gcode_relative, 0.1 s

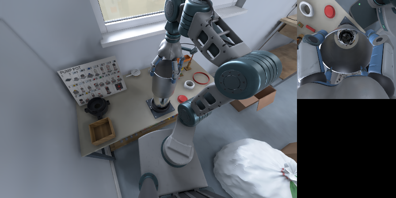R 426 -5 396, 0 0 -100, -20 98 0, 144, tips 0 -81 158, 82 0 159, 0 82 159, -82 0 158. Base. Camera 9 153 784, 53 -8 -84, -14 -99 0

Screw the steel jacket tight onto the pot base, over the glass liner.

G91 G1 X0.3 Y0.0 Z-18.3 A0.0 B0.0 C0.0 S129.3
